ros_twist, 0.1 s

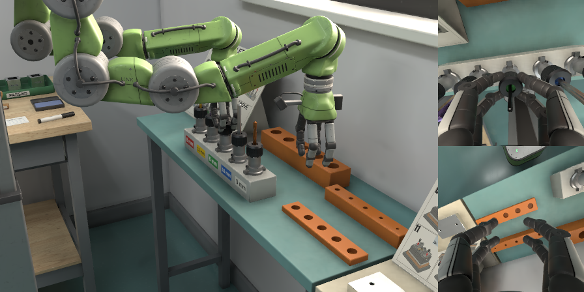R 525 -345 189, 0 0 -100, 34 94 0, 43, tips 18 -29 147, 18 30 147, -18 30 147, -18 -29 147. L 505 36 137, 0 -1 -100, -16 -99 1, 21, tips 19 18 146, 18 -19 146, -18 -18 146, -18 17 146. Base. Camera -125 -1180 655, 41 82 -39, 89 -45 -1

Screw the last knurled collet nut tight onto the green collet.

right_twist: {linear: {x: 0.000, y: 0.000, z: 0.000}, angular: {x: 0.00, y: 0.00, z: 0.00}}
right_gripper: {position: 0.042}
right_thumb: {thumb_x: 0.000, thumb_y: 0.000, thumb_z: 0.000}
right_index: {index_x: 0.000, index_y: 0.000, index_z: 0.000}
right_middle: {middle_x: 0.000, middle_y: 0.000, middle_z: 0.000}
right_ring: {ring_x: 0.000, ring_y: 0.000, ring_z: 0.000}
left_twist: {linear: {x: 0.000, y: 0.000, z: 0.000}, angular: {x: 0.00, y: 0.00, z: 0.00}}
left_gripper: {position: 0.004}
left_thumb: {thumb_x: 0.002, thumb_y: -0.031, thumb_z: -0.014}
left_index: {index_x: 0.000, index_y: 0.036, index_z: -0.023}
left_middle: {middle_x: 0.000, middle_y: 0.038, middle_z: -0.021}
left_ring: {ring_x: 0.000, ring_y: -0.041, ring_z: -0.021}
cmd_vel: {linear: {x: 0.000, y: 0.000}, angular: {z: 0.00}}
